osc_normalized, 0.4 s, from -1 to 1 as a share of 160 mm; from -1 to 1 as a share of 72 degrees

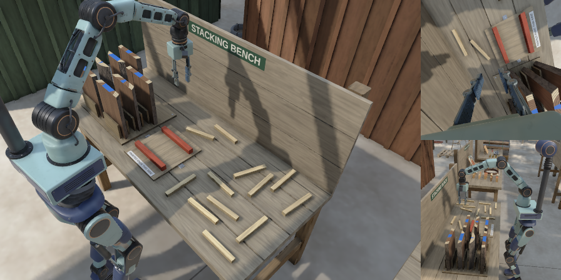R 616 -1 313, 1 0 -100, -96 30 -1, 44. Base. Camera -286 -905 1144, 56 46 -69, 64 -77 1

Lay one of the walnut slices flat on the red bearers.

[0.000, 0.000, 0.000, 0.000, 0.000, 0.000, 0.36, 0.013, 0.373, 0.020]
